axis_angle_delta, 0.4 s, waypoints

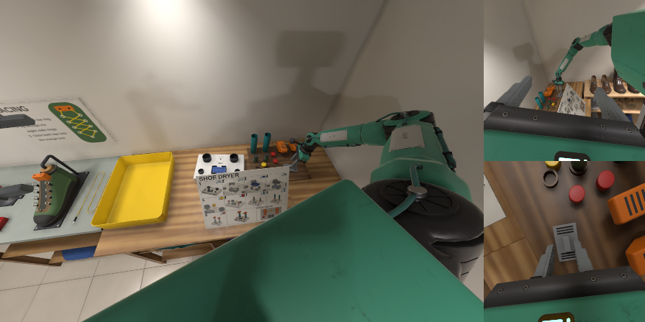R 508 -582 82, 17 23 -96, 83 -55 1, 33. L 430 202 664, -10 -99 -11, -92 13 -37, 110. Base. Head -27 52. Camera 121 -36 857, 55 -28 -79, -46 -89 0

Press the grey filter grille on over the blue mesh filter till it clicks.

right position: -0.4 -1.2 -1.4; rotation: -0.95 0.12 0.28 0.2
left position: 0.0 0.0 0.0; rotation: -0.79 -0.60 -0.12 0.1
base: 0.0 0.0 0.0
